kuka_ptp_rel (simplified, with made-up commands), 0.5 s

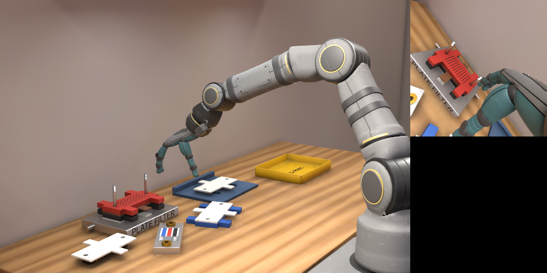R joints 32 31 30 87 -5 29 -18, 606 -37 923, 1 0 -100, 98 19 1, 81, tips 13 -13 102, 17 84 105, 3 85 105. Torso joints 476. Base. Camera -313 1111 1337, 57 -79 -22, -81 -59 0

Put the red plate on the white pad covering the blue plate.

PTP_REL {A1 -18.23, A2 12.65, A3 -9.85, A4 -24.27, A5 -7.78, A6 10.56, A7 17.55}
GRIP(73.7)
SET_thumb({thumb_x -0.1, thumb_y 5.8, thumb_z 1.8})
SET_index({index_x -0.1, index_y -1.2, index_z 0.0})
SET_middle({middle_x 0.0, middle_y -0.2, middle_z -0.2})
